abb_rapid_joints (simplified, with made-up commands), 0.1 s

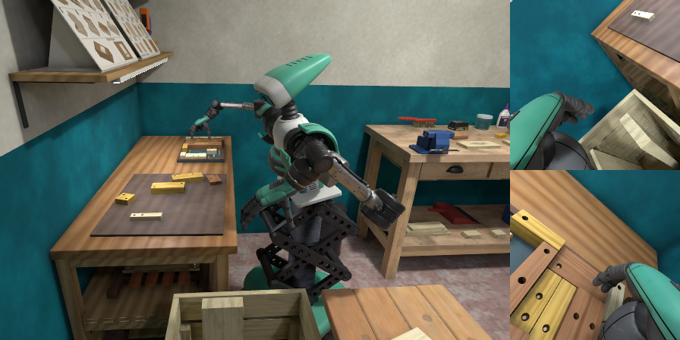R joints 98 99 -92 55 120 -55 -45, 375 -769 61, 1 -2 -100, 99 -16 1, 90, tips 15 -6 124, 23 100 125, 6 99 125, -10 40 64, -22 39 59. L joints 138 128 -87 120 103 -93 -21, 294 494 200, 1 0 -100, -95 31 -2, 96, tips 15 12 123, 21 -106 124, 4 -106 125, -13 -107 122, -28 -104 102. Torso joints 171. Base. Camera 506 1199 649, -22 -90 -38, -97 23 3
T_ROB_R: MoveAbsJ [97.5,99.3,-91.6,55.1,119.5,-55.0,-44.7], v10, fine, tool0;
T_ROB_R: g_MoveTo 90.2;
T_ROB_R: Set_thumb [15.4,-5.7,124.2];
T_ROB_R: Set_index [23.5,99.8,125.2];
T_ROB_R: Set_middle [6.1,99.2,125.5];
T_ROB_R: Set_ring [-9.7,40.3,63.7];
T_ROB_R: Set_little [-21.5,39.3,59.1];
T_ROB_L: MoveAbsJ [138.4,127.7,-86.6,120.4,102.6,-93.5,-21.0], v10, fine, tool0;
T_ROB_L: g_MoveTo 96.0;
T_ROB_L: Set_thumb [15.1,12.0,123.1];
T_ROB_L: Set_index [21.1,-105.7,124.2];
T_ROB_L: Set_middle [4.0,-106.2,125.3];
T_ROB_L: Set_ring [-12.5,-106.9,121.5];
T_ROB_L: Set_little [-28.1,-104.4,102.2];
Set_torso [170.8];
Set_base [0.0,0.0,0.0];

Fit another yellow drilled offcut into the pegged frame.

T_ROB_R: MoveAbsJ [96.4,102.0,-87.2,64.5,112.4,-55.2,-34.9], v400, fine, tool0;
T_ROB_R: g_MoveTo 70.5;
T_ROB_R: Set_thumb [15.4,6.3,124.2];
T_ROB_R: Set_index [23.5,87.8,125.2];
T_ROB_R: Set_middle [6.1,88.2,125.5];
T_ROB_R: Set_ring [-9.7,40.3,66.2];
T_ROB_R: Set_little [-20.8,38.9,59.5];
T_ROB_L: MoveAbsJ [138.4,127.7,-86.7,120.3,102.5,-93.4,-21.0], v10, fine, tool0;
Set_base [0.0,0.2,0.0];
